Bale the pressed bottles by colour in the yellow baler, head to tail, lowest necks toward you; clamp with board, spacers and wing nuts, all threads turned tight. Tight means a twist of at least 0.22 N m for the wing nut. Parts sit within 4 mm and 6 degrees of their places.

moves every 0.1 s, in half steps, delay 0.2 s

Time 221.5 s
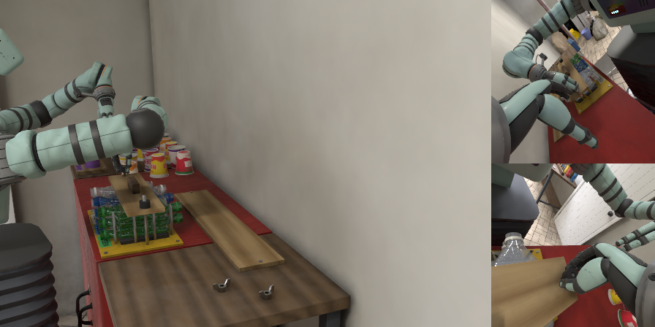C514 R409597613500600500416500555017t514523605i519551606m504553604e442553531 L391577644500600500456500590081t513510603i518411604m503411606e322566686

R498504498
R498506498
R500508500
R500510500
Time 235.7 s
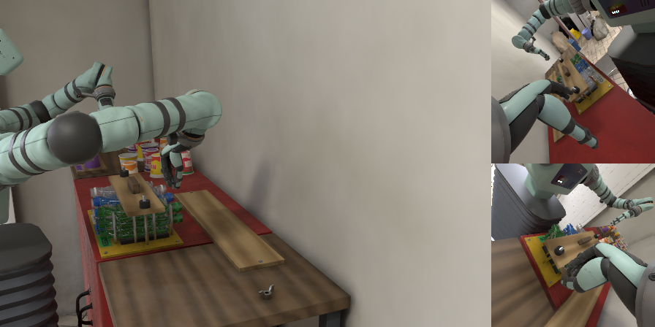C514 R454585540501600498430502572011t514526604i518550606m503550605e427544469 L391577643500600500455500589081t513510603i518411604m503411606e322566686

R430498614502492502500t500512497
R430498614502492502500
R428498614502490502500
R428498612502490500500
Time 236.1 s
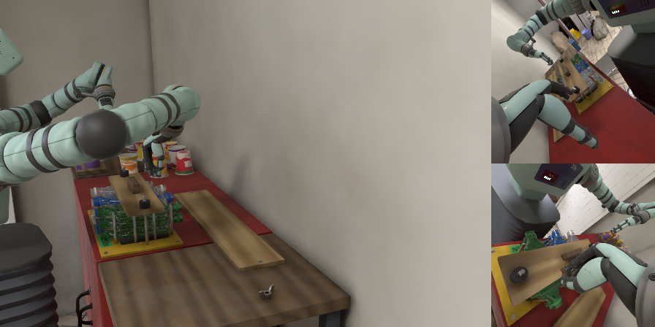C514 R439585565501600499426501567011t513526605i518550606m503550605e436545483 L391577643500600500455500589081t513510603i518411604m503411606e322566686

R428498612504490500500e526500604
R428498614504490502500
R428498612502490502500
R430500610502490500500
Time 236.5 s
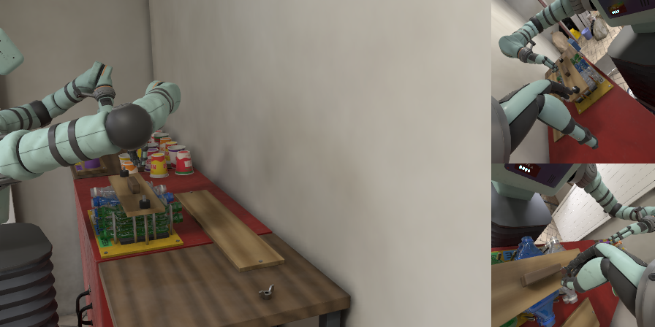C514 R424584590501600499420501561011t513526605i517550606m503550605e442545506 L391577643500600500455500589081t513510603i518411604m503411606e322566686

R437508597502492500500
R450516577502494500500
R470522544
R487526515
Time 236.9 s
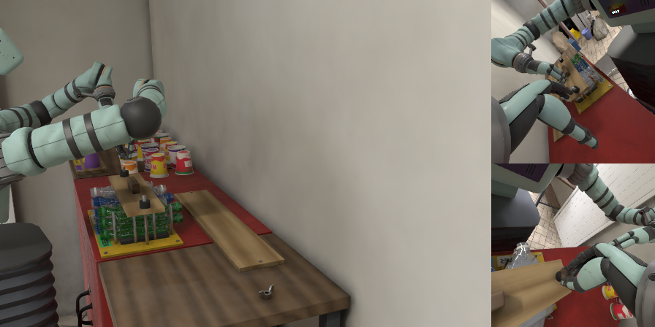C514 R411586611501600499417502555011t512526605i517550606m503550605e441546529 L391577644500600500455500589081t513510603i518411604m503411606e322566686

R496518500
R498506496502500502500
hold
hold
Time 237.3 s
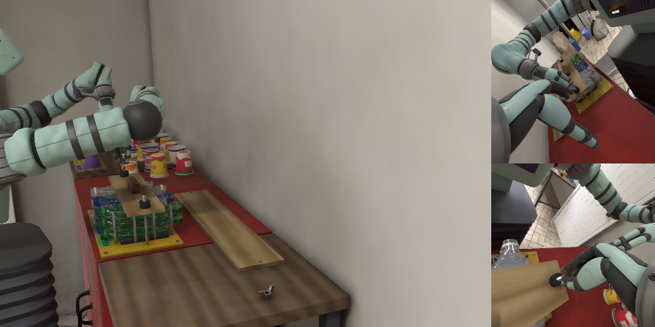C514 R409590613500600500416501555011t512526605i517550606m503550605e441548531 L391577643500600500455500589081t513510603i518411604m503411606e322566686

hold
hold
hold
hold
hold
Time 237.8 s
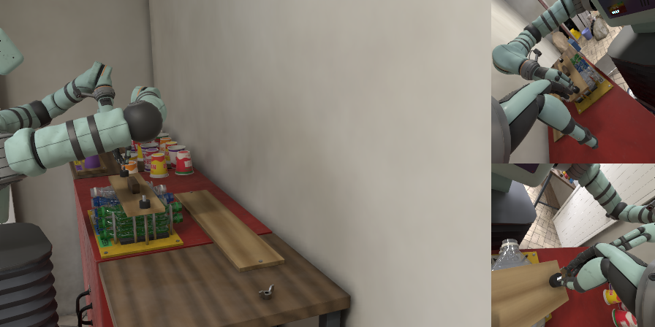C514 R409590614500600500417500555011t512526605i517550606m503550605e441548531 L391577644500600500455500589081t513510603i518411604m503411606e322566686

R500498496
R500498494
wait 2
R500502498
R500508500
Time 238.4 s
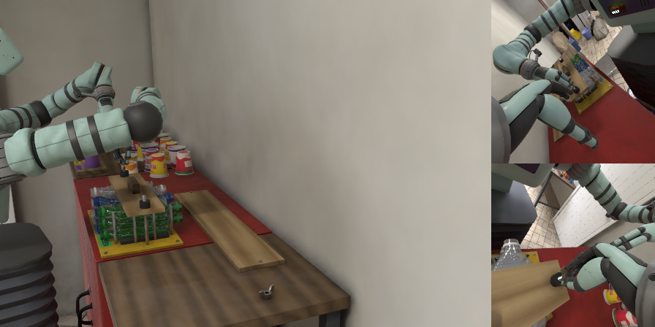C514 R410591613500600500416500555011t512526605i517550606m503550605e441548531 L391577644500600500455500589081t513510603i518411604m503411606e322566686

R498510500
R498508498
hold
hold
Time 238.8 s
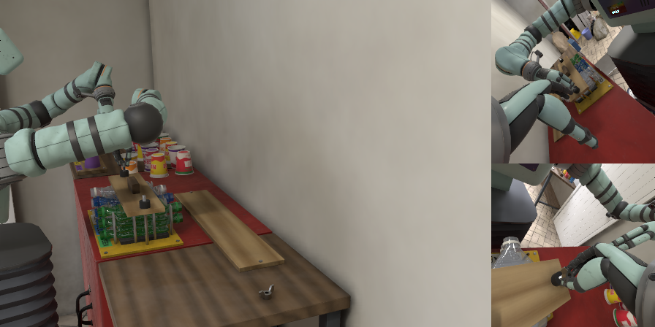C514 R409593613500600500416500555011t512526605i518550606m503550605e441550531 L391577644500600500455500589081t513510603i518411604m503411606e322566686

hold
R500504498
R500508498
hold
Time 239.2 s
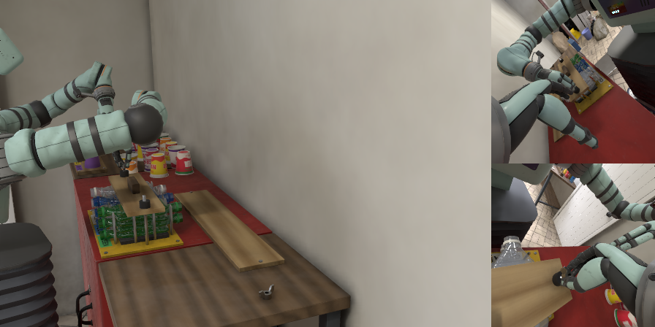C514 R410594613500600500416500555011t513526605i518550606m503550605e442550531 L391577644500600500455500589081t513510603i518411604m503411606e322566686

R500500498
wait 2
Rt501509497i500493497m500498499
Rt500503499i500498499m500499500
Rt500499500i500501500m500501500
Rt500499500i499501500m500501500
Rt500498500i499502500m500502500
Rt500498500i500502500m500503500
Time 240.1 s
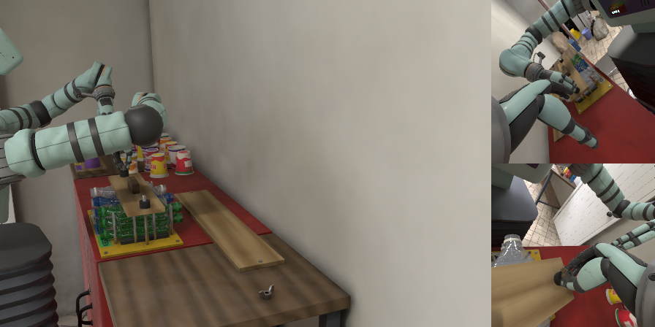C514 R410594613500600500416500555015t513524605i517552606m503552605e442550531 L391577644500600500455500589081t513510603i518411604m503411606e322566686

Rt500494500i500507500m500506500
Rt500490500i500513499m500510500
Rt500492500i500511499m500510500
Ri500506500
Ri500501500m500503500
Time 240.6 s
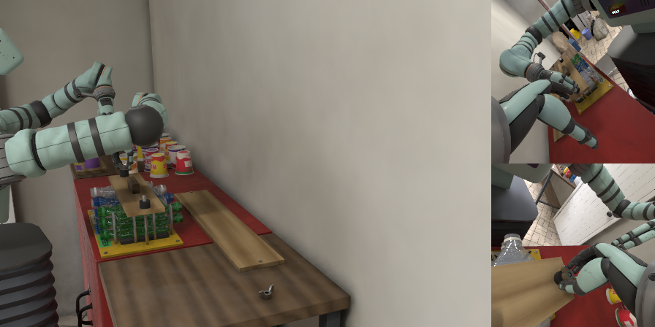C514 R410595613500600500417500555035t512516605i517564605m503562605e442551531 L391577644500600500455500589081t513510603i518411604m503411606e322566686

hold
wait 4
R498494498
R498484496
R500472492500496500500
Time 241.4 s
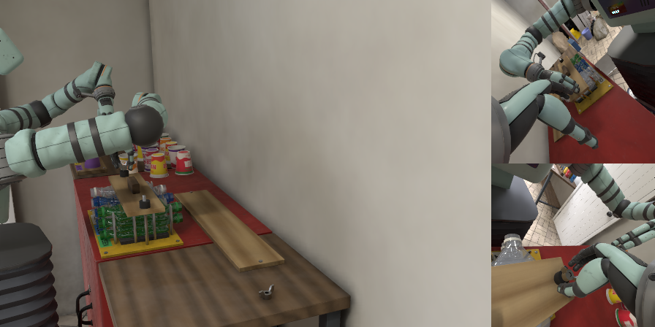C514 R410594613500600500417500555037t512515605i517564605m503564605e442550531 L391577644500600500455500589081t513510603i518411604m503411606e322566686

R513458479500488500500
R528450459500476500500
R548464430500458500500
R565486407500444500500
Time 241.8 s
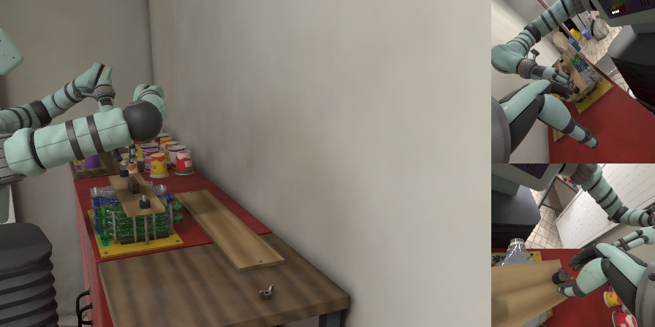C514 R414585607501600500410500543037t512515605i517564605m503564605e441547528 L391577644500600500455500589081t513510603i518411604m503411606e322566686

R574496398498438500500
R576496396498436500500
R574498396498436500500
R572498396498436498500
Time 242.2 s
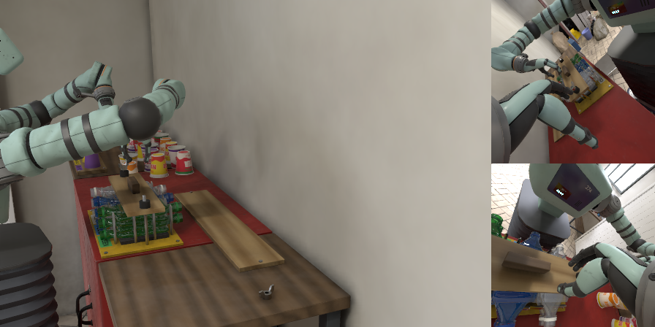C514 R429585588500600501400500503037t512515605i517564605m503564605e442544518 L391577643500600500455500589081t513510603i518411604m503411606e322566686

R572496396498436498500
R574496396496436500500
R574498396496436498500
R574498398498436498500
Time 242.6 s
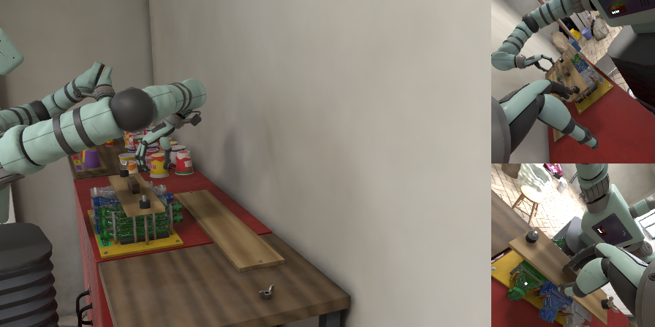C514 R445585566500600501410500456037t512515605i517564605m503564605e440537511 L391577643500600500455500589081t513510603i518411604m503411606e322566686

R574498398498436498500
R574496396498436498500
R574496394496434498500
R574496394496434498500
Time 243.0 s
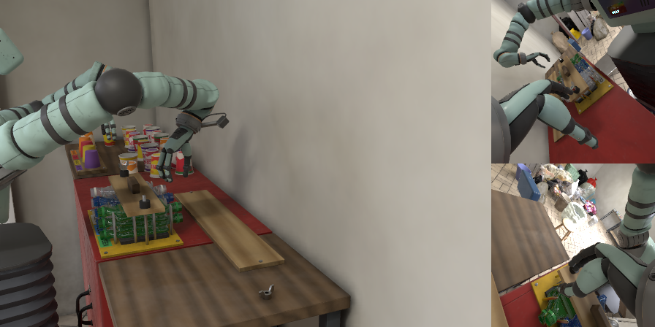C514 R462585543500600502440501420037t512515605i517564605m503564605e435527504 L391577643500600500455500589081t513510603i518411604m503411606e322566686

R574498396498436498500
R574498396498436498500
R576496396498434496500e488518433
R576496396498434496500e488534423
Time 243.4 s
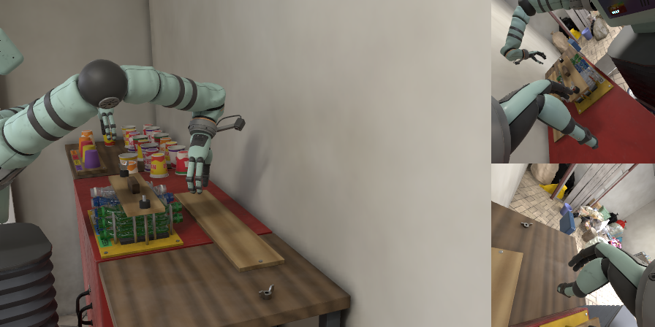C514 R478585521499600501485501401037t512515605i517564605m503564605e430524493 L391577643500600500455500589081t513510603i518411604m503411606e322566686

R574498396498436498500e484536427
R572500396498436498500
R572510398498436496500
R569524404498440496500
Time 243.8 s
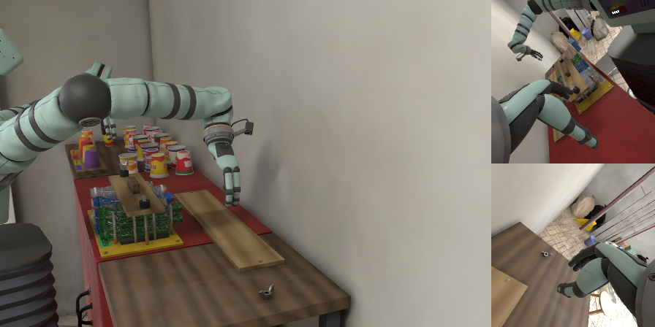C514 R497585496499600501539501408037t512515605i517564605m503564605e426531476 L391577643500600500455500589081t513510603i518411604m503411606e322566686

R556556419498450496500
R541584442498464498500
R522590469500480498500
R507580488500492496500
